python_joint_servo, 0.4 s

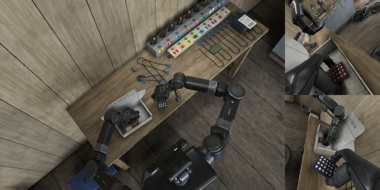R joints 71 63 -71 107 95 -58 -24, 451 -222 124, 0 0 -100, 47 89 0, 50, tips 15 12 125, 23 77 125, 7 77 126, -10 43 56, -22 41 51. L joints 60 22 -67 81 84 -65 -43, 478 -4 19, 0 0 -100, 0 100 0, 62, tips 14 -6 124, 24 -84 126, 6 -84 125, -10 -42 58, -22 -41 52. Torso joints 285. Base. Camera 5 82 1484, 36 -15 -92, -56 -83 -9
right.servo_j([1.241, 1.108, -1.238, 1.873, 1.657, -1.017, -0.418])
right.gripper.move(0.050)
right.move_thumb(0.015, 0.012, 0.125)
right.move_index(0.023, 0.077, 0.125)
right.move_middle(0.007, 0.077, 0.126)
right.move_ring(-0.010, 0.043, 0.056)
right.move_little(-0.022, 0.041, 0.051)
left.servo_j([1.056, 0.384, -1.172, 1.407, 1.464, -1.135, -0.758])
left.gripper.move(0.062)
left.move_thumb(0.014, -0.006, 0.124)
left.move_index(0.024, -0.084, 0.126)
left.move_middle(0.006, -0.084, 0.125)
left.move_ring(-0.010, -0.042, 0.058)
left.move_little(-0.022, -0.041, 0.052)
torso.move(0.285)
base.move(0.000, 0.000, 0.000)

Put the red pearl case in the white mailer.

right.gripper.move(0.035)
right.move_thumb(0.016, 0.031, 0.123)
right.move_index(0.023, 0.068, 0.124)
right.move_middle(0.006, 0.069, 0.124)
right.move_ring(-0.010, 0.042, 0.056)
left.servo_j([1.074, 0.390, -1.165, 1.429, 1.469, -1.154, -0.735])
left.gripper.move(0.066)
left.move_index(0.024, -0.086, 0.125)
left.move_middle(0.006, -0.086, 0.125)
left.move_ring(-0.010, -0.040, 0.064)
left.move_little(-0.021, -0.039, 0.058)
